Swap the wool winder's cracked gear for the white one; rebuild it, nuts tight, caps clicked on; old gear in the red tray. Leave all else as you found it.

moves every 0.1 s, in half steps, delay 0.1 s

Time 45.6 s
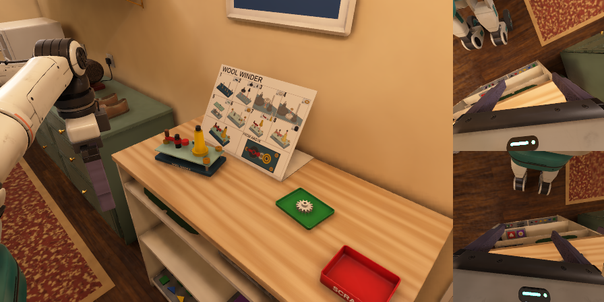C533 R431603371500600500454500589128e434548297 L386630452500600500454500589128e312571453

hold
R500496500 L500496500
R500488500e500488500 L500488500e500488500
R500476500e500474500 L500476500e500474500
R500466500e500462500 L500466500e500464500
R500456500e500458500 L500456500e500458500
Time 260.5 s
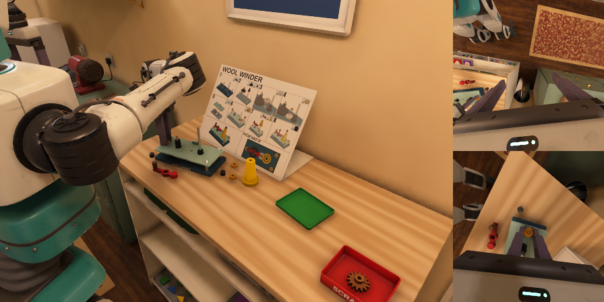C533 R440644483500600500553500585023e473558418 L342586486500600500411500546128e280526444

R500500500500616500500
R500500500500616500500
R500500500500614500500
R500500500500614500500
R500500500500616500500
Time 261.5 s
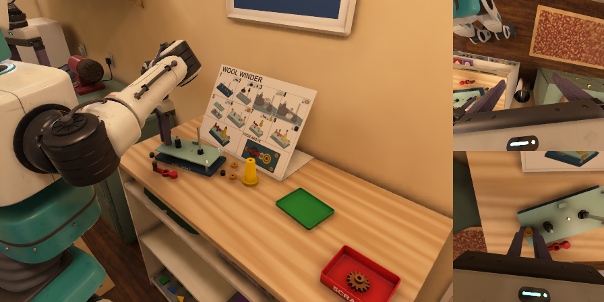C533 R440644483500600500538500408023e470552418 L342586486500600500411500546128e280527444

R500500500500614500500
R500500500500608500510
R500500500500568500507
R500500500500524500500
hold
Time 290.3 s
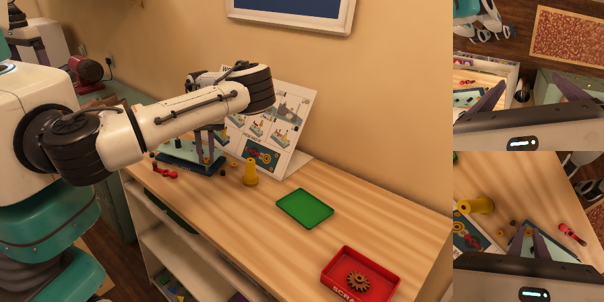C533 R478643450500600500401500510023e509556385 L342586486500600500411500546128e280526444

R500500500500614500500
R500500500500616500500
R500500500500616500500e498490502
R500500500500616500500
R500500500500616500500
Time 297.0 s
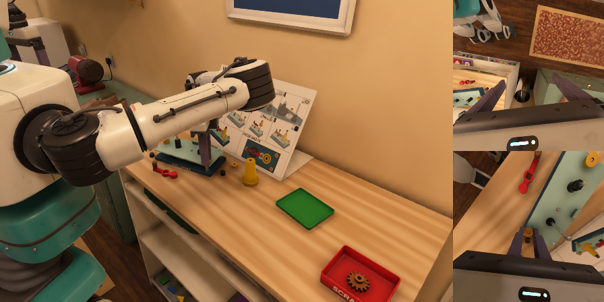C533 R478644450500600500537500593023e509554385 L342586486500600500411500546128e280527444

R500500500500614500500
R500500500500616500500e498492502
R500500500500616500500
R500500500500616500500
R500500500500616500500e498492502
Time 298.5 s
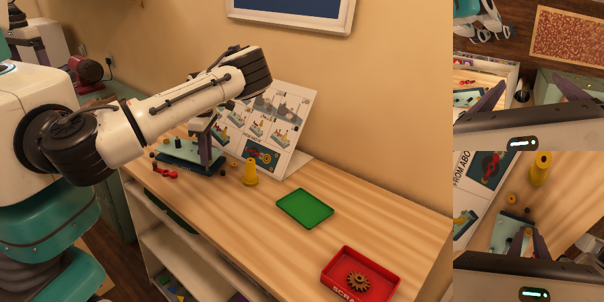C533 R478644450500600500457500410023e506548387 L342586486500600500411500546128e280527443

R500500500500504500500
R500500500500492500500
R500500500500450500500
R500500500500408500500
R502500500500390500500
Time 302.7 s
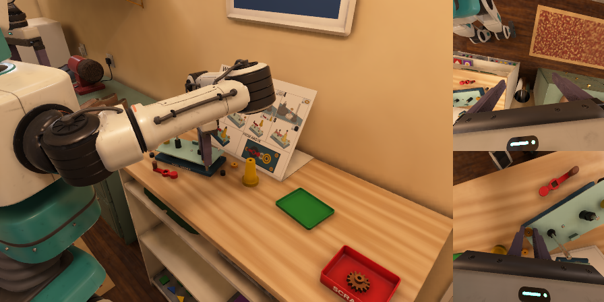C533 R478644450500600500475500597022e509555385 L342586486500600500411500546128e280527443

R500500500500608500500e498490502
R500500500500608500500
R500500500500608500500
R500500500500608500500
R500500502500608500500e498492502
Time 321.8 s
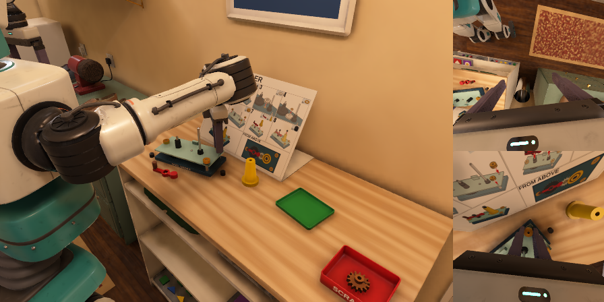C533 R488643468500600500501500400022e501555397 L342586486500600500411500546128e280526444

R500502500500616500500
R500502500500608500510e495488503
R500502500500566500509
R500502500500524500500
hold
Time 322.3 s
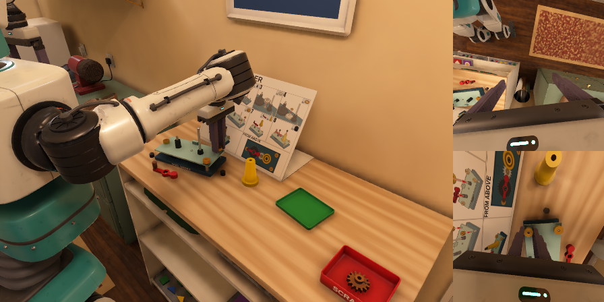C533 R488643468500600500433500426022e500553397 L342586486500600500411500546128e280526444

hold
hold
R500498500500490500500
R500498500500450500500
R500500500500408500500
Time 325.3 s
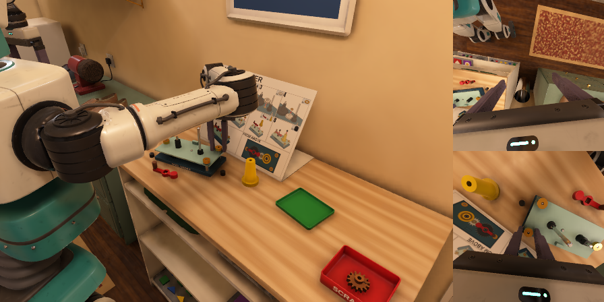C533 R488643468500600500402500521024e502562395 L342586486500600500411500546128e280526444

R500500500
hold
hold
hold
R500500500500548500500
R500500500498596500500
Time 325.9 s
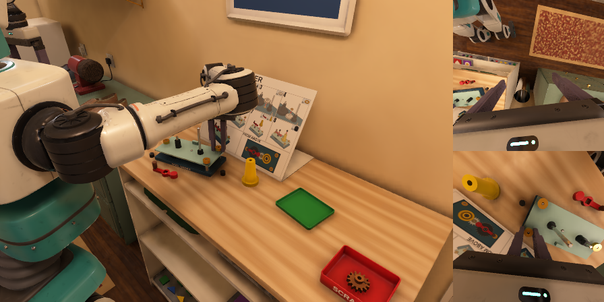C533 R488643468500600500406500534023e502561395 L342586486500600500411500546128e280526444

R500500500498614500500
R500500500500614500500
R500500500500616500500
R500500500500616500500
R500500500500616500500e497488504
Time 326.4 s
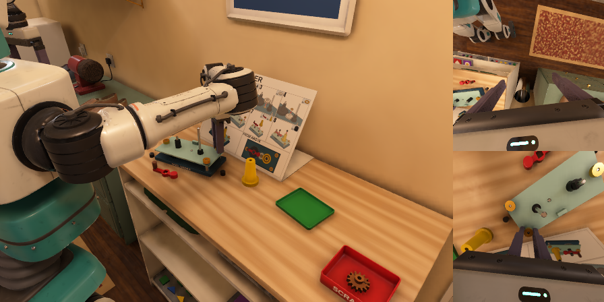C533 R488643468500600500476500597023e502561396 L342586486500600500411500546128e280526444

R500500500500616500500
R500500500500614500500
R500500500500614500500
R500500500500616500500
R500500500500616500500
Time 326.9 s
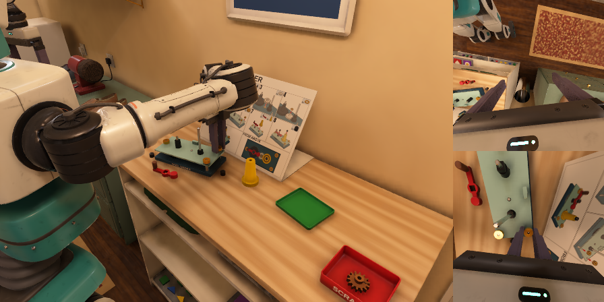C533 R488643468500600500582500558023e502559396 L342586486500600500411500546128e280526444

R500500500500616500500
R500500500500616500500
R500500500500614500500e498492502
R500500500500614500500
R500500500500616500500
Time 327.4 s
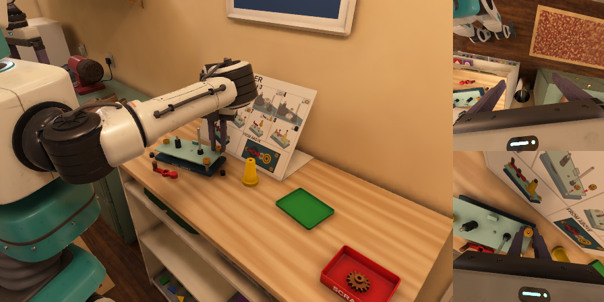C533 R488643468500600500594500465023e501558396 L342586486500600500411500546128e280526444

R500500500500616500500
R500500500500616500500e498490500
R500500500500616500500
R500500500500616500500
R500500500500616500500
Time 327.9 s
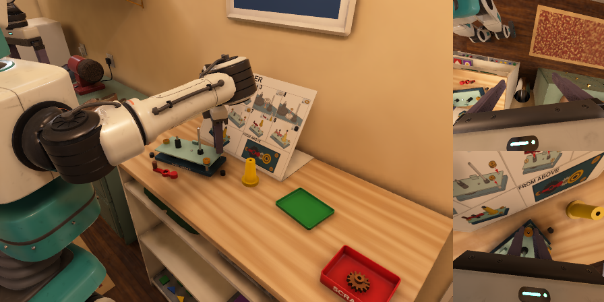C533 R488643468500600500511500401023e501556397 L342586486500600500411500546128e280526444

R500500500500614500500e495486503
R500500500500606500510
R500500500500568500507
hold
hold
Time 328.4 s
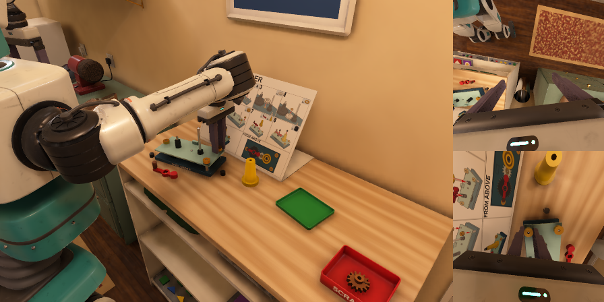C533 R488644468500600500433500426030e500554397 L342586486500600500411500546128e280526444

R500500500500500500500
hold
R500500500500492500500
R500500500500452500500
R500500500500408500500
R500500500500388500500
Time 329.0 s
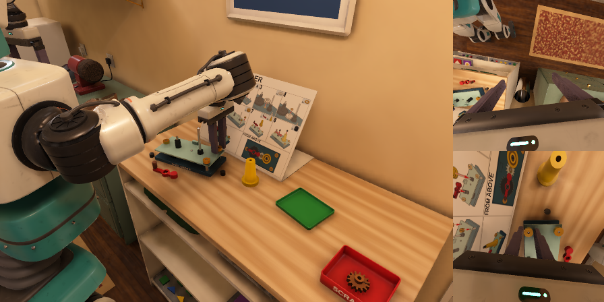C533 R488643468500600500445500416030e500554397 L342586486500600500411500546128e280526444

R500500500500384500500
R500500500500384500500
R500500500500386500500
R502500500500386500500
R500500500500384500500
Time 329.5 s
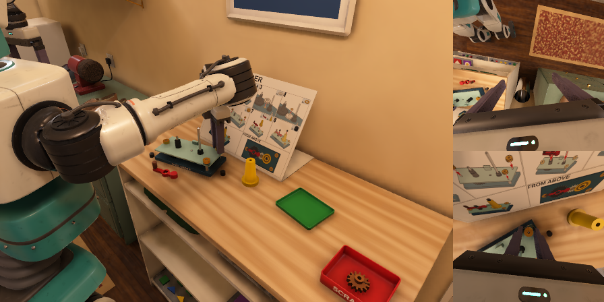C533 R488643468500600500548500412030e501557397 L342586486500600500411500546128e280526444

R500500500500384502500e500502500
R500500500500384500500
R500500500502384500500
R500500498500386500500
R500500500500386500500
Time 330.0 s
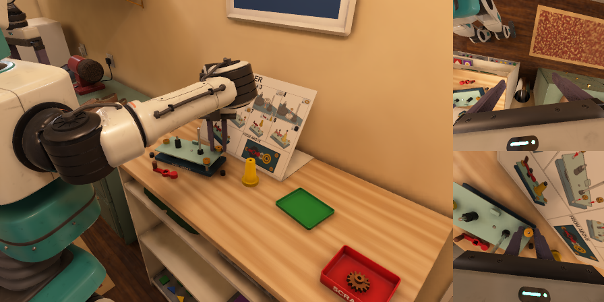C533 R488643468500600500600500502030e501558396 L342586486500600500411500546128e280526444

R500500502500384500500
R500502500500384500500
R500500500500384500500
R500500500500384500500e500500500
R500500500500386500500
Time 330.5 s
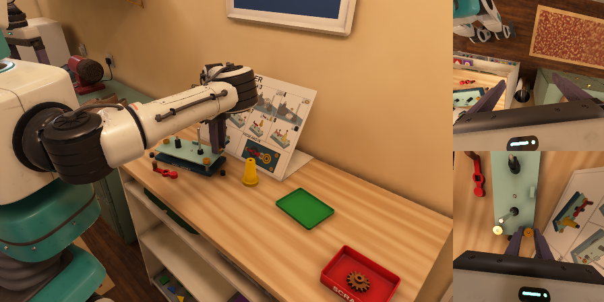C533 R488643468500600500534500594030e502560396 L342586486500600500411500546128e280526444

R500500500498386500500
R500500498498384500500
R500500500500384500500
R500500500500386500500
R500500500500386500500
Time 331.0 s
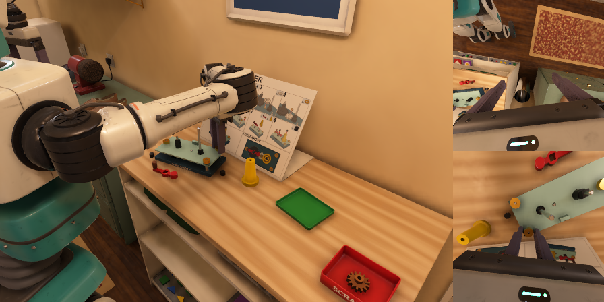C533 R488643468500600500441500581030e502561396 L342586486500600500411500546128e280526444

R500500500500392500469
R500500500500432500500e500496500
hold
hold
R500500500500500500500
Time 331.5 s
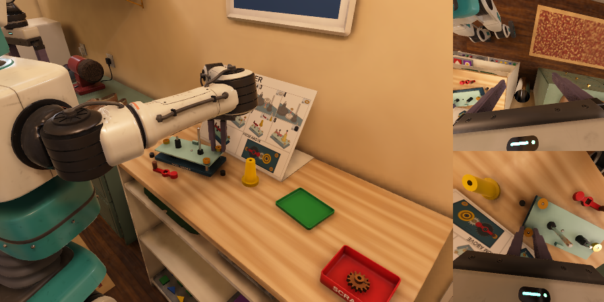C533 R488643468500600500402500520024e502561396 L342586486500600500411500546128e280525444

hold
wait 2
R500500500500548500500
R500500500500598500500
R500500500500614500500
R500500500500614500500
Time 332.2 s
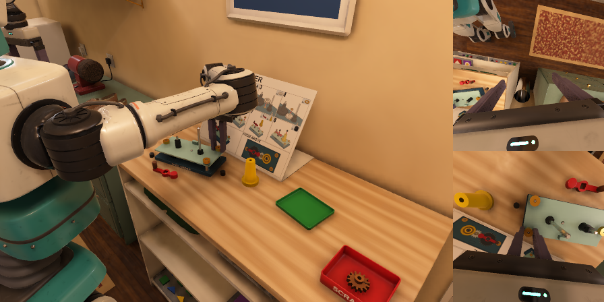C533 R488643468500600500422500562023e502561395 L342586486500600500411500546128e280525444

R500500500500616500500e498492502 Le500500498
R500500500500616500500
R500500500500616500500
R500500500500616500500
R500500500500614500500
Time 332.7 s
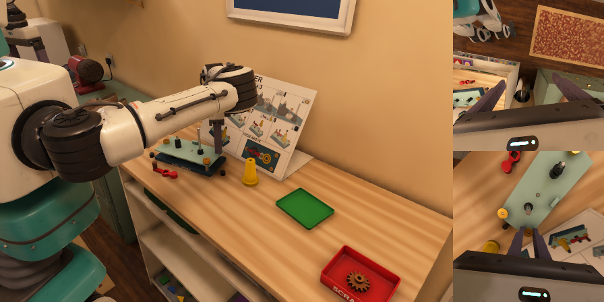C533 R488643468500600500519500598023e502560396 L342586486500600500411500546128e280525444

R500500500500614500500e498490502
R500500500500616500500
R500500500500616500500
R500500500500616500500
R500500500500616500500
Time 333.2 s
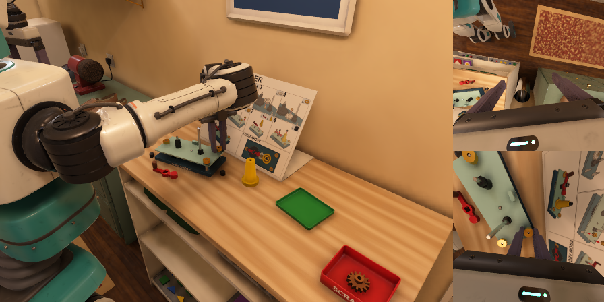C533 R488643468500600500596500529023e501559396 L342586486500600500411500546128e280526443

R500500500500616500500
R500500500500614500500
R500500500500614500500e498490500
R500500500500616500500
R500500500500616500500
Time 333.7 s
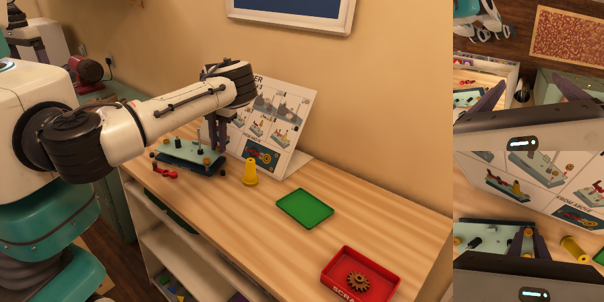C533 R488644468500600500570500428023e501557397 L342586486500600500411500546128e280526443

R500500500500616500500
R500500500500616500500e498490500
R500500500500616500500
R500500500500614500500
R500500500500606500510
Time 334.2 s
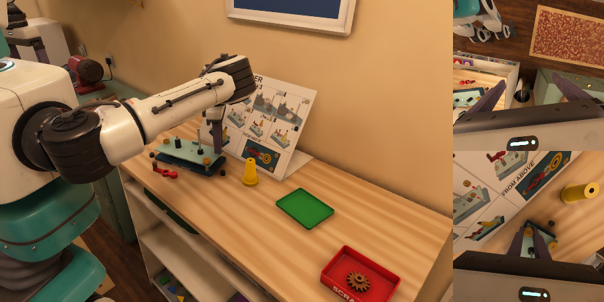C533 R488644468500600500479500402023e500555397 L342586486500600500411500546128e280525443

R500500500500568500507
hold
hold
R500500500500492500500
R500500500500452500500
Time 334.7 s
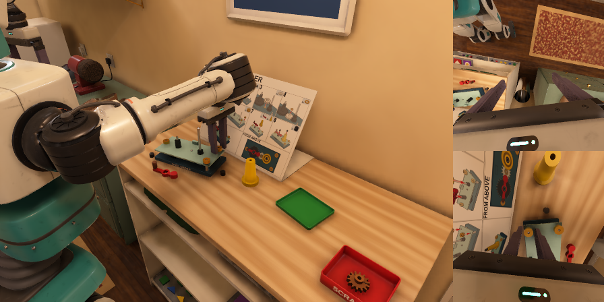C533 R488644468500600500434500425030e500555397 L342586486500600500411500546128e280526443

R500502500500408500500e500500498
R500502500500388500500
R500500500500384500500
R500500500500384500500
R500500500500386500500
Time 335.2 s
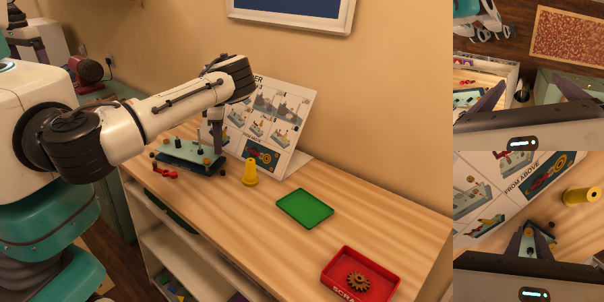C533 R488644468500600500517500401030e501556397 L342586486500600500411500546128e280526443

R500498500500386500500
R500500500500384500500
R500500500500384500500
R500500498500384500500
R500500500500384502500e500500500
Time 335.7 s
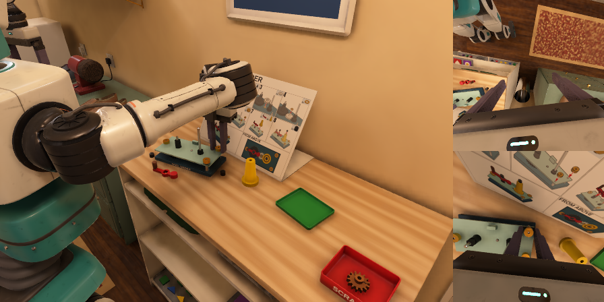C533 R488644468500600500591500459030e501558396 L342586486500600500411500546128e280526443

R500502500500386502500
R500500502500386500500
R500500500500384500500
R500500500500384500500
R502500500500386500500
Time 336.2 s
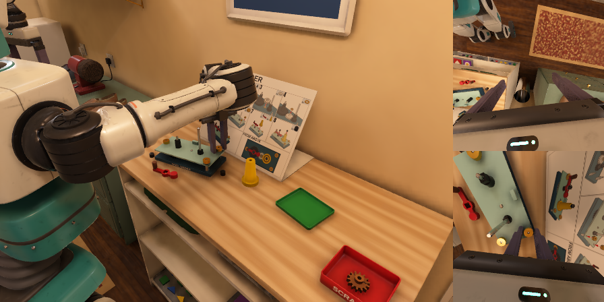C533 R488644468500600500571500571030e502560396 L342586486500600500411500546128e280525443

R500500500500386500500
R500500500500384500500
R500500500500384500500
R500500500500384500500e500498498
R500500500500384500500
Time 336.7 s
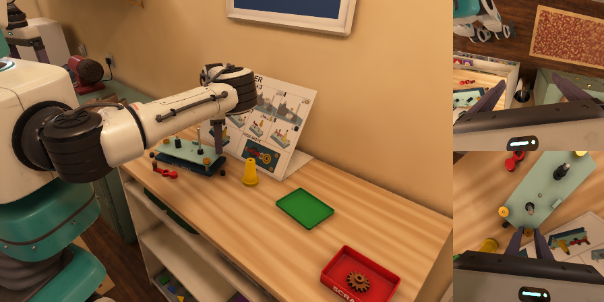C533 R488644468500600500481500598030e502561396 L342586486500600500411500546128e280525443

R500500500500386500500
R500502498498386500500
R500500500500392500469
R498500502500432500500
R500500500
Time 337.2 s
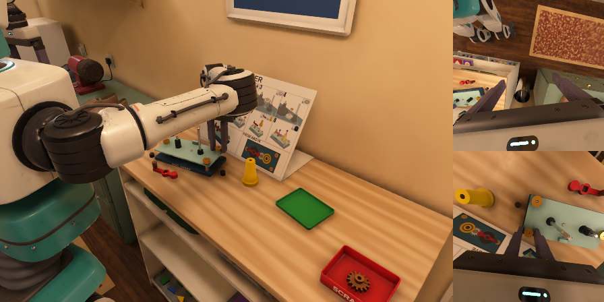C533 R488644468500600500403500524030e502562395 L342586486500600500411500546128e280526443

hold
R500500500500500500500
R500500500
hold
hold
R500500500500546500500
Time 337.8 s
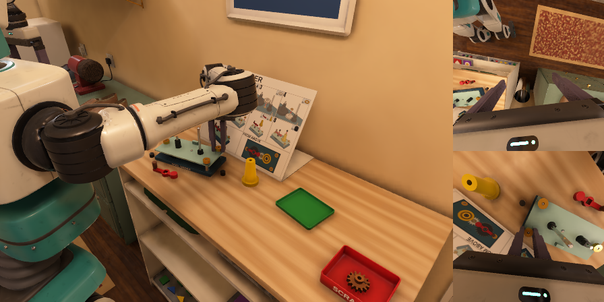C533 R488644468500600500402500520022e502562396 L342586486500600500411500546128e280526443

R500500500500590500500
R500500500500606500500e498492500
R500500500500608500500
R500500500500608500500
R500500500500608500500
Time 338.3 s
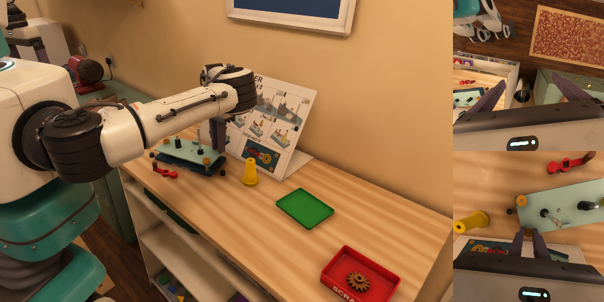C533 R488644468500600500442500581022e502561396 L342586486500600500411500546128e280525443

R500500500500608500500
R500500500500608500500
R500500500500608500500e498488502
R500500500500608500500
R500500500500608500500
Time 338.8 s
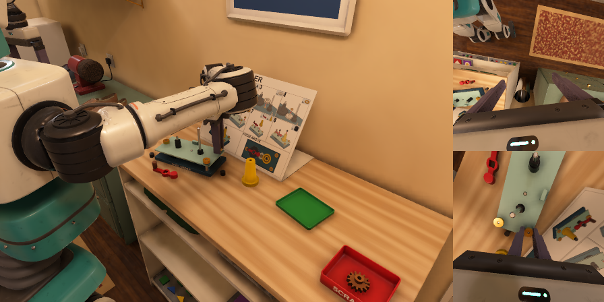C533 R488644468500600500548500588022e502559396 L342586486500600500411500546128e280526443

R500500500500608500500
R500500500500608500500
R500500500500608500500
R500500500500608500500
R500500500500608500500
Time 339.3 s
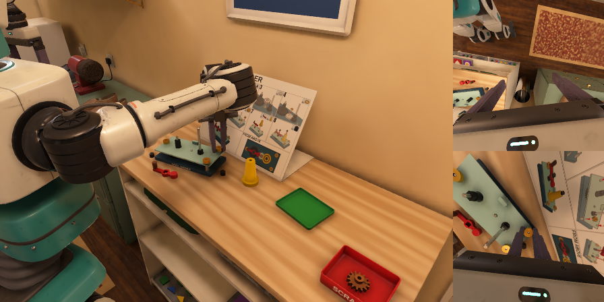C533 R488644468500600500599500515022e502559396 L342586486500600500411500546128e280526443

R500500500500608500500
R500500500500608500500e498490502
R500500500500608500500
R500500500500606500500
R500500500500592500500
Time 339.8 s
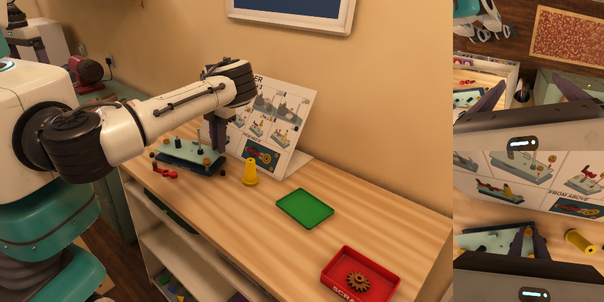C533 R488644468500600500557500418022e501557396 L342586486500600500411500546128e280526443

R500500500500578500500
R500500500500574500500
R500500500500572500500
R500500500500572500500e495486503
R500500500500572500500
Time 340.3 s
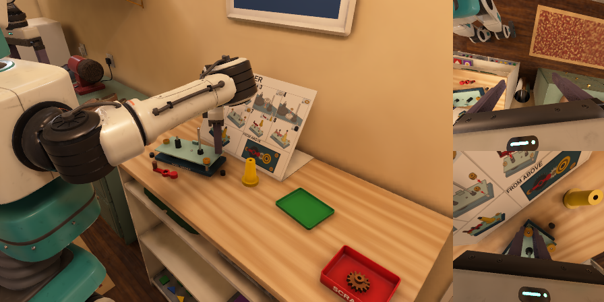C533 R488644468500600500493500400022e501556397 L342586486500600500411500546128e280526443

R500500500500574500500
R500500500500572500500
R500500500500480500500
R500500500500452500500
hold
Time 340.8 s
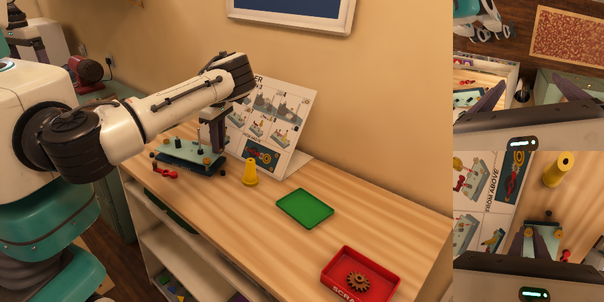C533 R488644468500600500455500411022e500555397 L342586486500600500411500546128e280526443

R500500500
hold
R500500500500504500500
R500500500500524500500
R500500500500544500500
R500500500500554500500
R500500500500556500500
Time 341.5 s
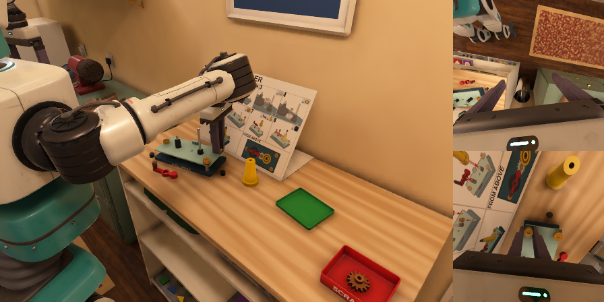C533 R488644468500600500448500414022e500555397 L342586486500600500411500546128e280526443

R500500500500554500500
R500500500500546500512
R500500500500526500500
R500500500500510500500
hold
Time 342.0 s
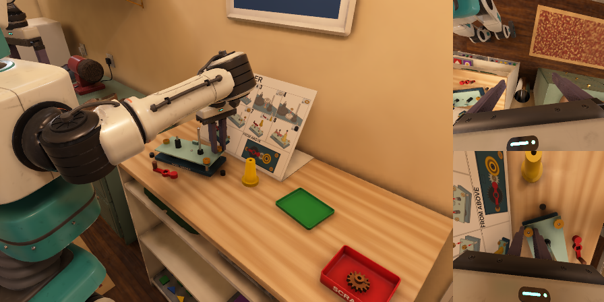C533 R488644468500600500419500442024e500554397 L342586486500600500411500546128e280526443

hold
hold
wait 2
R500486500
R502472498500494500500
R508460491500468500500
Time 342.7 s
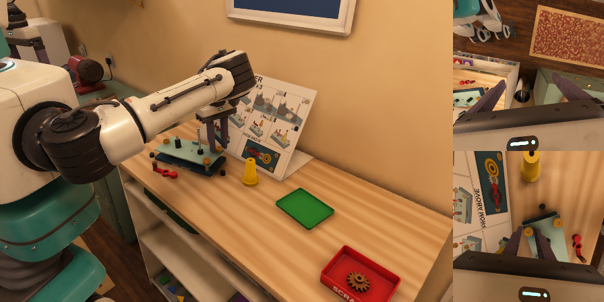C533 R488642468500600500418500442036e500553397 L342586486500600500411500546128e280526443

R515456482500436500531
R524460476498414500500
R525472472498402500500e519486469
R525480470500396500500
R527484470500394500500
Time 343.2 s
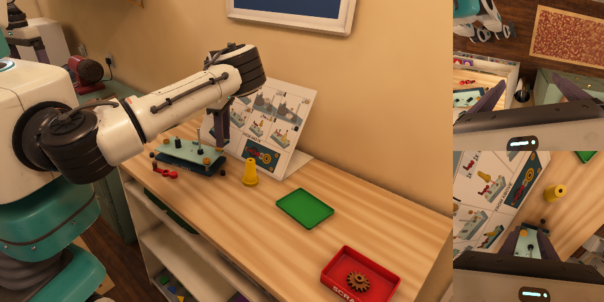C533 R493632462500600500475500403057e504549391 L342586486500600500411500546128e280526443

R527488470500394500500
R525490472498394500500
R525492472498396500500
R525492472500396500500
R527494470500394500500e516500466
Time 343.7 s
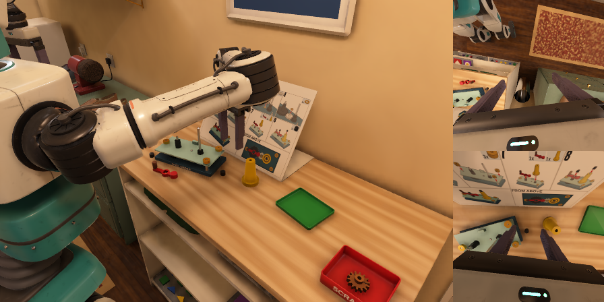C533 R501629453500600500575500434067e511550379 L342586486500600500411500546128e280526443

R525494470500394500500e513498470
R525496472500396500500
R527498472500396500500
R527502470498394500500
R525504470498394500500
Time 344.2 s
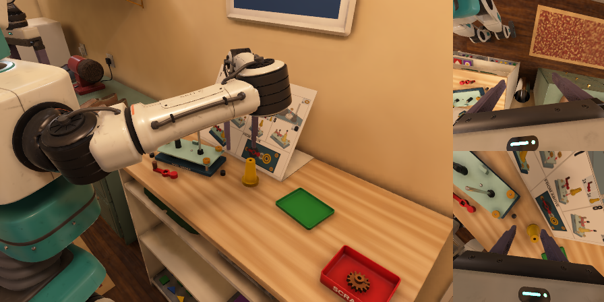C533 R508628445500600500596500527067e515551371 L342586486500600500411500546128e280526443

R525508470500396500500
R525514472500400500500e509504471
R520520479500424500500
R510520489500454500500
R505514495498478500500
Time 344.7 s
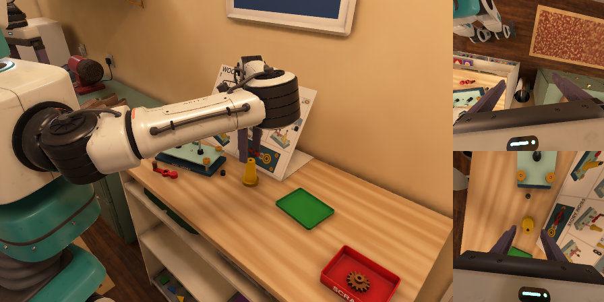C533 R513632439500600500552500585067e517553365 L342586486500600500411500546128e280526443

hold
hold
R498502500500500500500
hold
R500500500
hold
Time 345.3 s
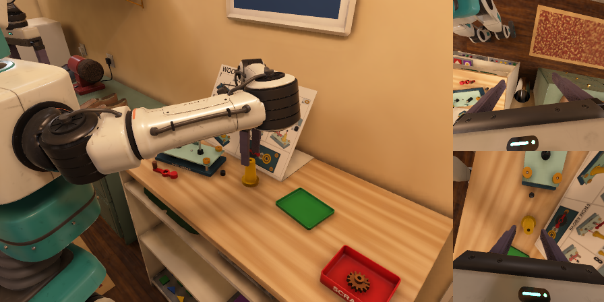C533 R513633439500600500547500588067e517554365 L342586486500600500411500546128e280526443

hold
R500514500
R500530500500502500500
R500556500
R500576502
R500580500
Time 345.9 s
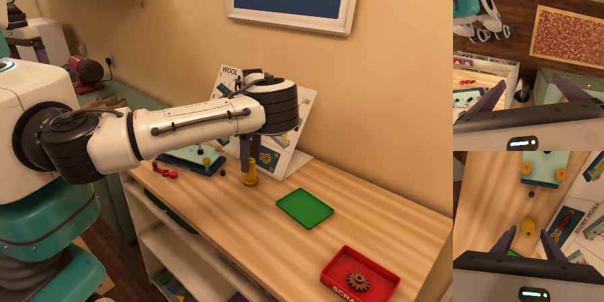C533 R514642439500600499548501588067e517557365 L342586486500600500411500546128e280526443

R500566500
R500546500
R498528500
R500514500
hold
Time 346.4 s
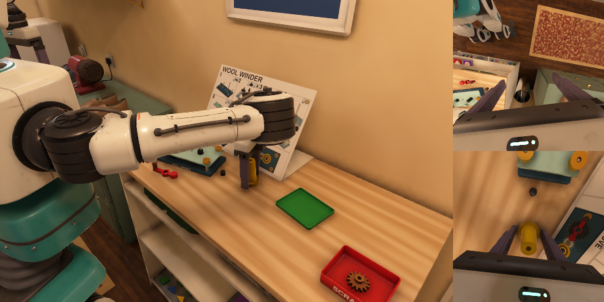C533 R513655439500600500548501588067e516563368 L342586486500600500411500546128e280526443

hold
R500498500502500500460
R500498500500500500460
R500500500500500500460
hold
